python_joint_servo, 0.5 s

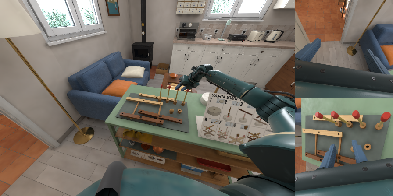R joints 61 60 -57 79 -100 62 27, 600 -395 227, 49 20 -84, -16 -94 -32, 40. L joints 57 127 -9 141 -93 86 73, 280 443 555, 64 59 -50, 68 -73 0, 110. Torso joints 435. Base. Head -16 40. Camera 111 -23 622, 74 -21 -64, -27 -96 0
right.servo_j([1.063, 1.054, -1.000, 1.376, -1.743, 1.081, 0.467])
right.gripper.move(0.040)
left.servo_j([0.997, 2.222, -0.158, 2.467, -1.627, 1.504, 1.274])
left.gripper.move(0.110)
torso.move(0.435)
base.move(0.000, 0.000, 0.000)
head.move(-0.272, 0.699)

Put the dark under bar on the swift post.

right.servo_j([0.942, 1.069, -0.980, 1.451, -1.631, 0.915, 0.071])
head.move(-0.270, 0.697)
